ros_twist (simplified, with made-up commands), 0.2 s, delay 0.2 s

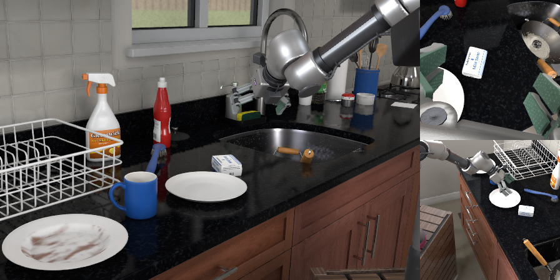R 750 307 218, 72 14 -68, 15 -99 -4, 112. Camera -555 592 498, 95 -12 -27, -12 -99 3

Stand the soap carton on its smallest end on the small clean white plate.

twist: {linear: {x: 0.099, y: 0.092, z: -0.133}, angular: {x: -0.04, y: -0.01, z: -0.01}}
gripper: {position: 0.112}
